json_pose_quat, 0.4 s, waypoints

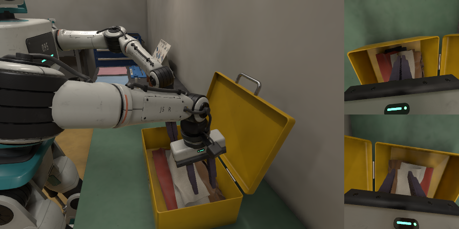R 579 -307 72, 21 1 -98, -98 -3 -21, 42. L 541 -80 70, 19 1 -98, 98 3 19, 3. Base. Camera 398 -687 511, 19 87 -46, 98 -20 3
{"right": {"position": [0.579, -0.307, 0.072], "rotation": [0.077, -0.714, 0.691, -0.076], "gripper": 0.042}, "left": {"position": [0.541, -0.080, 0.070], "rotation": [0.067, 0.692, 0.715, 0.069], "gripper": 0.003}, "base": [0.000, 0.000, 0.000]}

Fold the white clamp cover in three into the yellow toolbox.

{"right": {"position": [0.585, -0.306, 0.081], "rotation": [0.083, -0.714, 0.691, -0.079], "gripper": 0.048}, "left": {"gripper": 0.001}}
